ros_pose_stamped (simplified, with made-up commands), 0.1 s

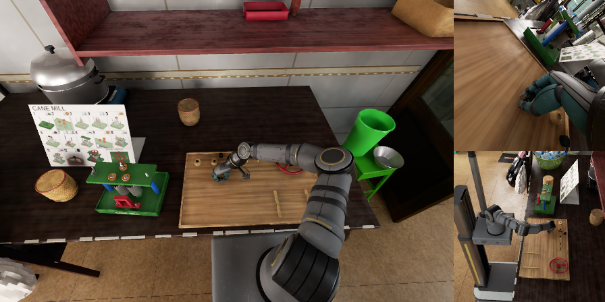R 460 148 765, 0 0 -100, 2 100 0, 7, tips 13 29 104, 19 47 105, 3 50 105. Base. Camera 15 153 1543, 61 -4 -79, -7 -100 0
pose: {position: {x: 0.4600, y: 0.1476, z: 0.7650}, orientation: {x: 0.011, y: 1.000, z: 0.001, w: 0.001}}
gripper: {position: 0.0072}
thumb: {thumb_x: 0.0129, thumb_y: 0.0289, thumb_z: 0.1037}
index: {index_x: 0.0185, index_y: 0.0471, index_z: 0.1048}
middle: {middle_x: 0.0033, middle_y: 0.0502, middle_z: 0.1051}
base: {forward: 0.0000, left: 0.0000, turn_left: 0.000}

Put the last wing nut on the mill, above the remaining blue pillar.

pose: {position: {x: 0.4596, y: 0.1495, z: 0.7736}, orientation: {x: 0.011, y: 1.000, z: 0.001, w: 0.001}}
gripper: {position: 0.0000}
thumb: {thumb_x: 0.0148, thumb_y: 0.0471, thumb_z: 0.0968}
index: {index_x: 0.0171, index_y: 0.0364, index_z: 0.1002}
middle: {middle_x: 0.0039, middle_y: 0.0436, middle_z: 0.1020}
